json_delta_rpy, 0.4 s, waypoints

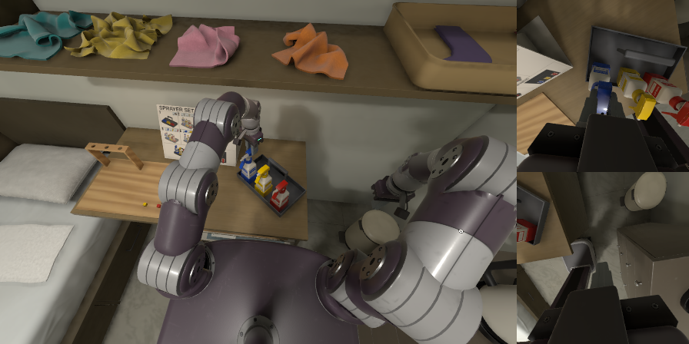R 334 -362 292, 1 0 -100, 1 -100 0, 0. L 572 101 235, 0 0 -100, -64 -77 0, 22. Base. Camera 13 7 916, 55 6 -84, 11 -99 0

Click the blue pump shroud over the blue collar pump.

{"right": {"position": {"x": -0.1, "y": 0.1, "z": 0.1}, "rotation": {"roll": -0.1, "pitch": 0.0, "yaw": 0.0}}, "left": {"position": {"x": -0.2, "y": 2.0, "z": 0.1}, "grip": 0.00}, "base": {"forward": 0.0, "left": -0.1, "turn_left": 0.0}}
